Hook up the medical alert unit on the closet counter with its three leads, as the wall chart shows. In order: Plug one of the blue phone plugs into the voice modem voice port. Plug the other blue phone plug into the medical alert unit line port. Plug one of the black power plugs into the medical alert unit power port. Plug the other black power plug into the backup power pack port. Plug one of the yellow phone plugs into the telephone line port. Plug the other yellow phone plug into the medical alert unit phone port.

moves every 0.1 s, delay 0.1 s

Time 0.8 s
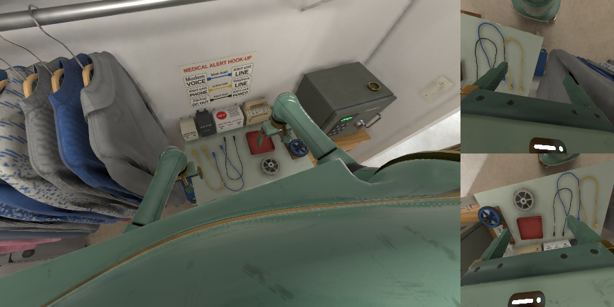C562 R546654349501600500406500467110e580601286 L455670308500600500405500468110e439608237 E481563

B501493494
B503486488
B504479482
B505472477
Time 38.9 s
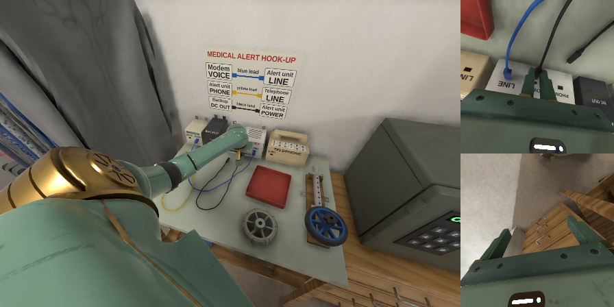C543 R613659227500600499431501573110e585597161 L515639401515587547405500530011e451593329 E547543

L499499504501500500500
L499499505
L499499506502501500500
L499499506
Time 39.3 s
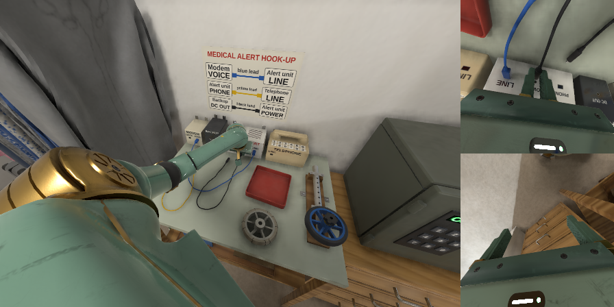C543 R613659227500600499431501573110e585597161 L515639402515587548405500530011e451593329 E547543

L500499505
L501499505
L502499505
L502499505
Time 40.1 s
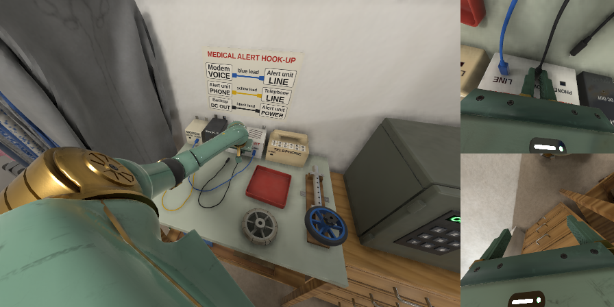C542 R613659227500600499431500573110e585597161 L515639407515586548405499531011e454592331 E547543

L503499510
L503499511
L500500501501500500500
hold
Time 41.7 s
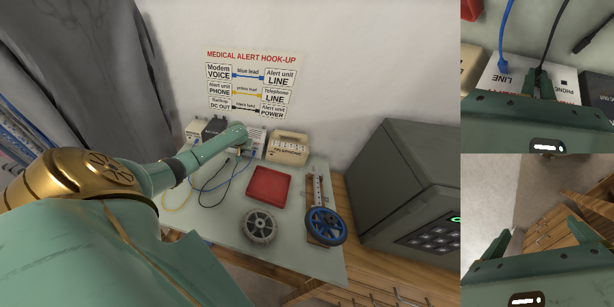C543 R613659227500600499431501573110e585597161 L516638408515586549405500531014e454591331 E547543

L499500499
L498494496500501500500
L496483490
L487482485500503500500
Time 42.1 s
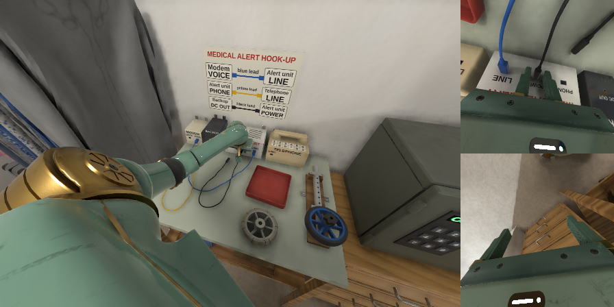C543 R613659227500600499431501573110e585597161 L515638407515586549405500531024e453592331 E547543

L473492484499505500503
L465507487499506500505
L467519494499506500500
L474522498499504500500
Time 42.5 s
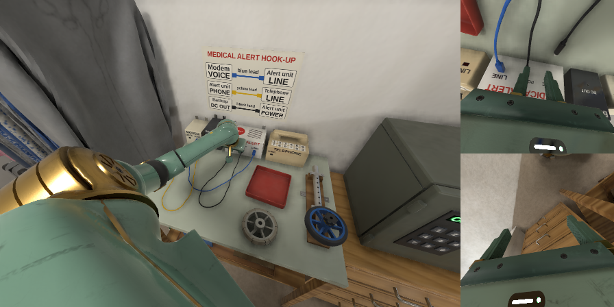C543 R613659227500600499431500573110e585597161 L506634401519586547407500537029e440591329 E547543

L481517499499503501500
L488510500
L495505500500501500500
hold
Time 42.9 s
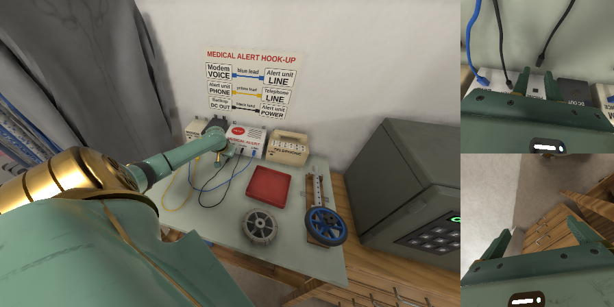C543 R613659227500600499431500573110e585597161 L497642400520587545409500542029e433591326 E547543

hold
hold
L500506500500502500494
L500513500500504500491
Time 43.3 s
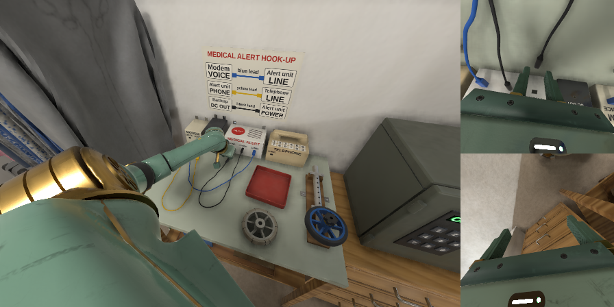C543 R613659227500600499431501573110e585597161 L497642400521587545409500542029e433591326 E547543

L500515500500504500500
L501512501
L501508500501501500500
L500506499
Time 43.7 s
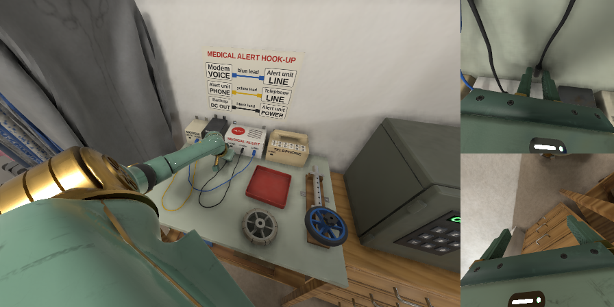C543 R613659227500600499431501573110e585597161 L497648401523587544411500546020e434592326 E547543

hold
L499501500
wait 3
L499500500499500500479
hold
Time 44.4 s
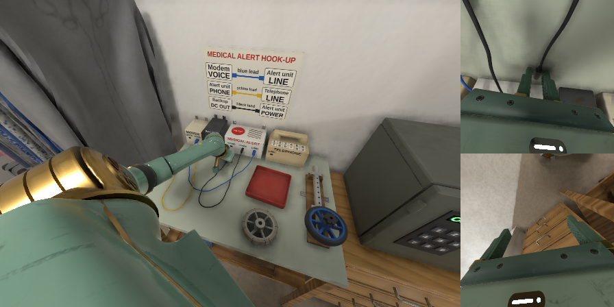C543 R613659227500600499431500573110e585597161 L497649401523586545411500547020e434592325 E547543

hold
hold
L500497500
L498483501500499500500
L493467503500498500500
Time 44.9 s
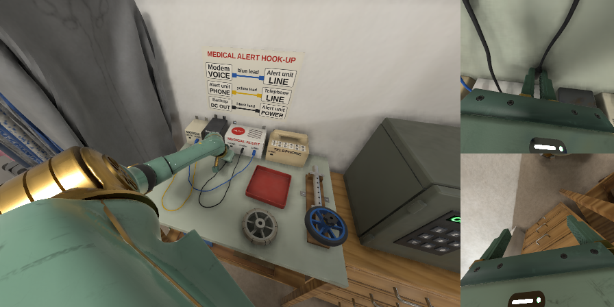C543 R613659227500600499431500573110e585597161 L497649401523587544411500547011e434592325 E547543

L482459502500496500500
L470460500500494500500
L457475499500493500500
L451492501499493500500
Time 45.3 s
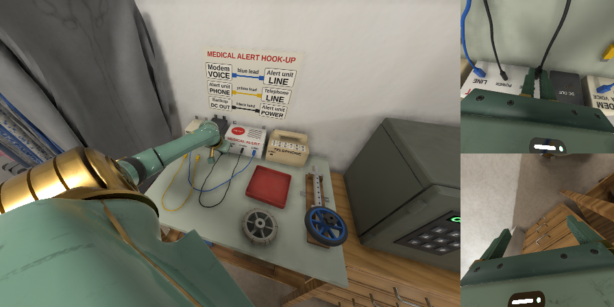C543 R613659227500600499431500573110e585597161 L490634401521586546409500541011e425586327 E547543

L462508516499493500500
L479517530500493500500
L494517530500495500500
L502512522
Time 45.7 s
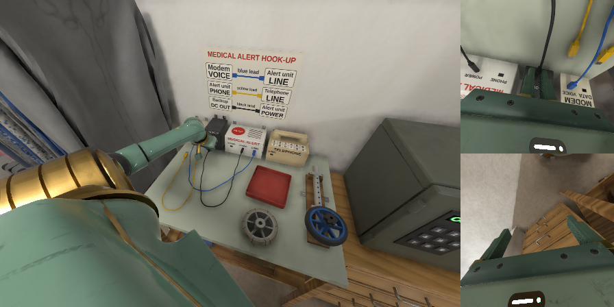C543 R613659227500600499431500573110e585597161 L475636408516587547405501532011e420582327 E547543

L503505511
hold
L500500500
hold
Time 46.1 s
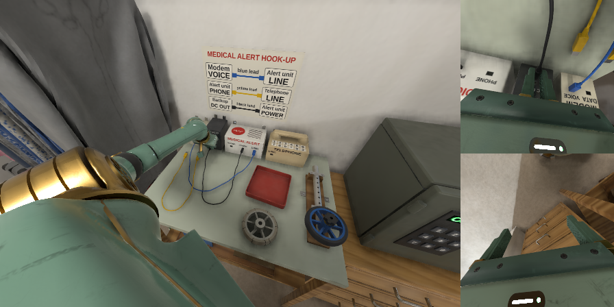C543 R613659227500600499431501573110e585597161 L475639413515587547405500530011e425584329 E547543

L500500500
hold
L500499501
L500498503
L500498505501499500500
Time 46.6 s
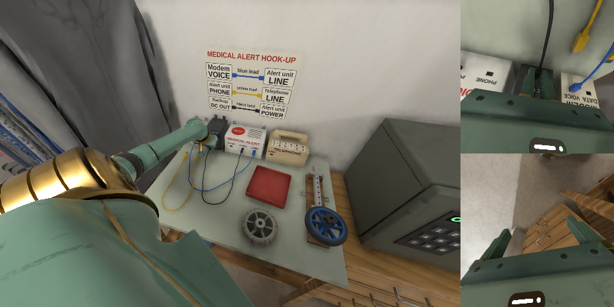C543 R613659227500600499431501573110e585597161 L475639414515587547405500530011e426584329 E547543

L499498506
L499498506501500501500
L500498505
L501499505501500500500
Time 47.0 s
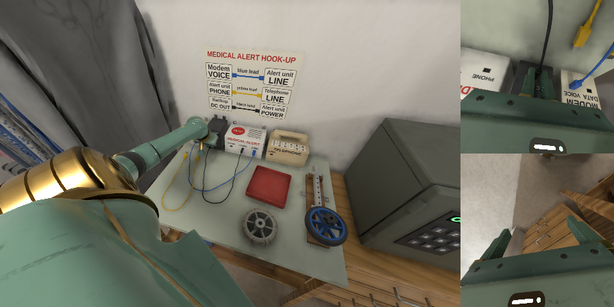C543 R613659227500600499431501573110e585597161 L475638416515586548405500530011e427583330 E547543

L502499505
L502499505
L502499505
L502497507
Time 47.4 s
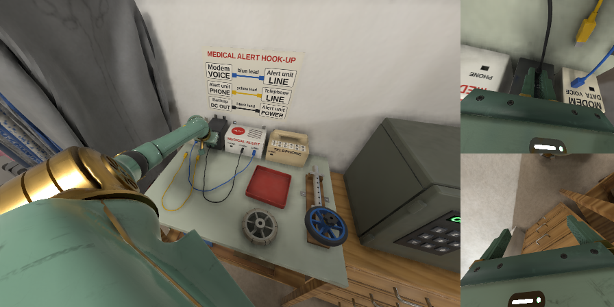C543 R613659227500600499431501573110e585597161 L476638418514586548405499530011e429584331 E547543

L502498508
L502498509
L503498510
L503498511
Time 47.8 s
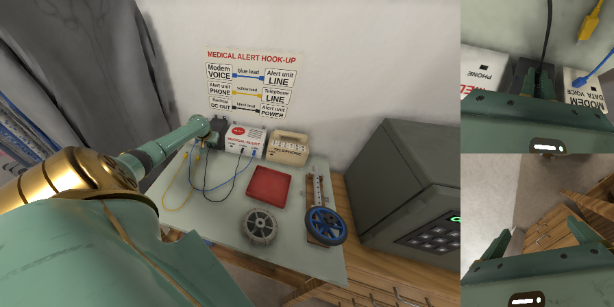C542 R613659227500600499431500573110e585597161 L476638420514587547405499530011e432584333 E547543

L500500501500500500500
L500499501501500499500
L500499501
hold
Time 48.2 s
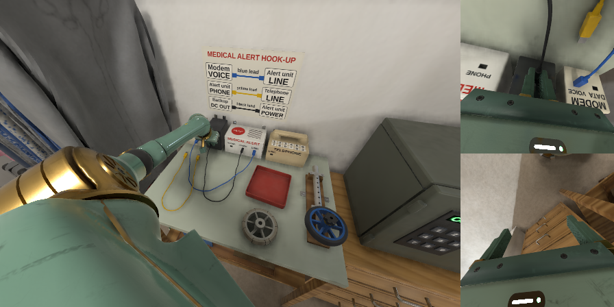C543 R613659227500600499431501573110e585597161 L476638420514587547405499530011e431583332 E547543

hold
hold
L500498500502500500500
L500498499
hold
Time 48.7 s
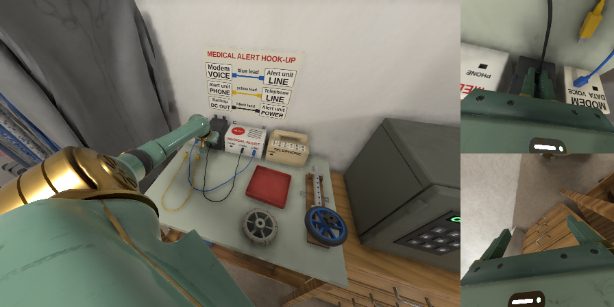C543 R613659227500600499431501573110e585597161 L476638420514586548405499530011e431584332 E547543

hold
L499497499500500499513
hold
L499497498500500500500
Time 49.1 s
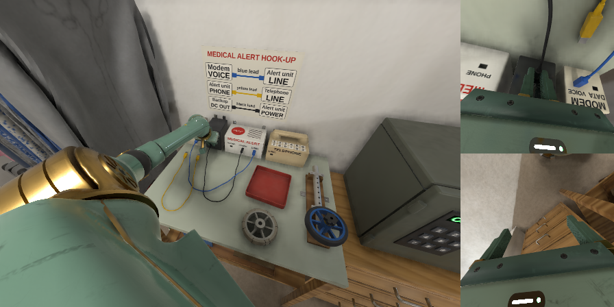C543 R613659227500600499431501573110e585597161 L476638420515586549405500530024e431584331 E547543

L500500499
L500499499
L497488493500498500500
L492479485500496500503
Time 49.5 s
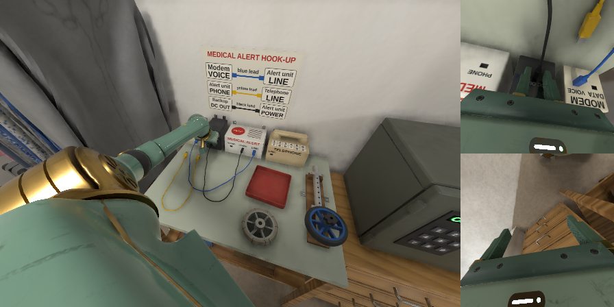C543 R613659227500600499431501573110e585597161 L476637419514586548404499530024e430583331 E547543

L480486475500492500500
L469500470499489499500
L467515474499489499500
L471523481499491500503
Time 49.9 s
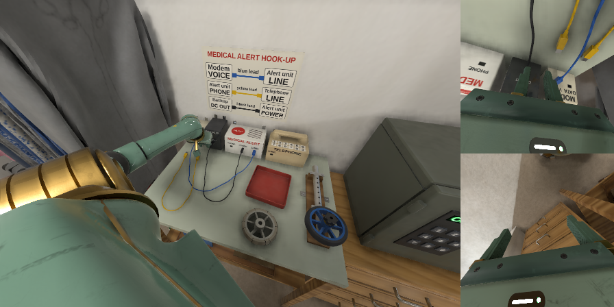C543 R613659227500600499431500573110e585597161 L467634409509586550402500517027e418580326 E547543

L478522487499493500500
L484516491500495500500
L491508495
hold
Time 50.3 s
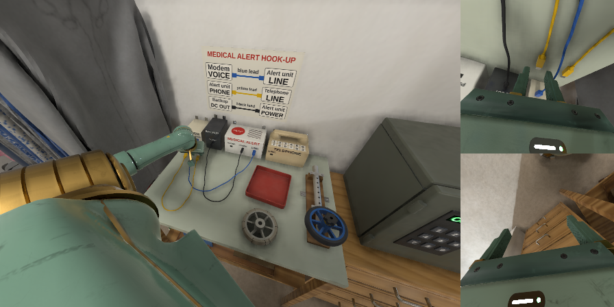C543 R613659227500600499431500573110e585597161 L458642404505586550400501508030e413582320 E547543

hold
hold
L500508500499500500496
L499515501499500501493
L499516501
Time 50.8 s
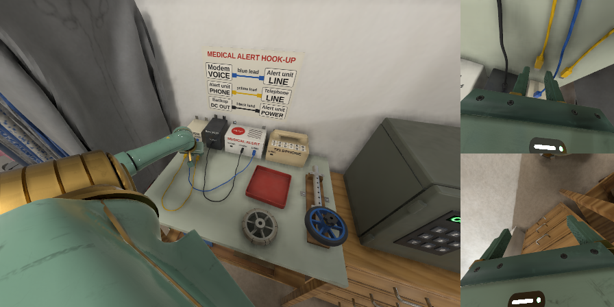C543 R613659227500600499431501573110e585597161 L458643404504587550400500508026e413583320 E547543

L500512501
L500509500
L500507500
hold
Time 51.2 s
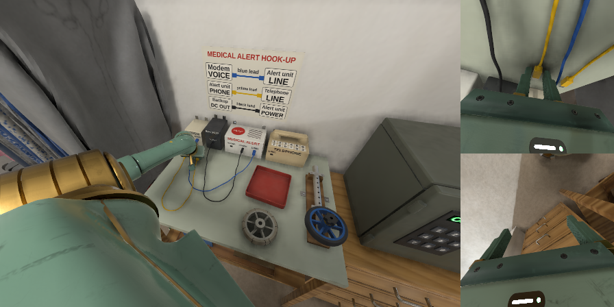C543 R613659227500600499431501573110e585597161 L458649404504587549400500508023e415585319 E547543

hold
hold
L499501500
L499500500500500500477
hold
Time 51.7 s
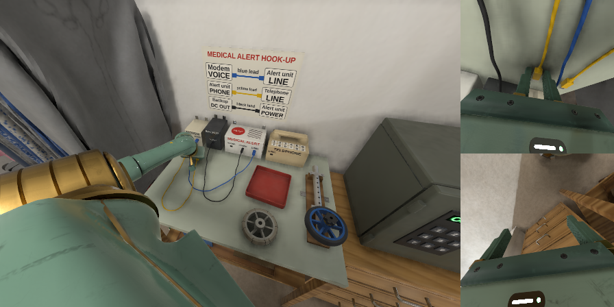C543 R613659227500600499431500573110e585597161 L458649404504587550400500508023e415586319 E547543

L500500500
hold
L500497500
L502485499
L507471498500501500500
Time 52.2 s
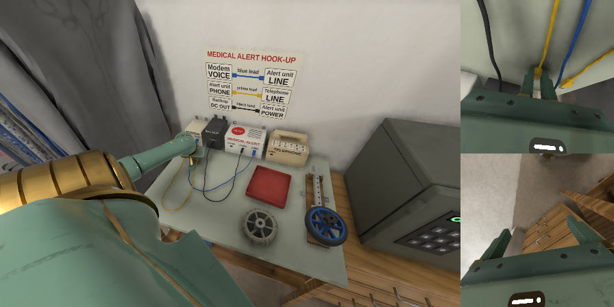C543 R613659227500600499431500573110e585597161 L458649404504587550400500508014e415585319 E547543

L516461496500502500500
L525460493499503500500
L538471489499503500500
L547485485500503500500
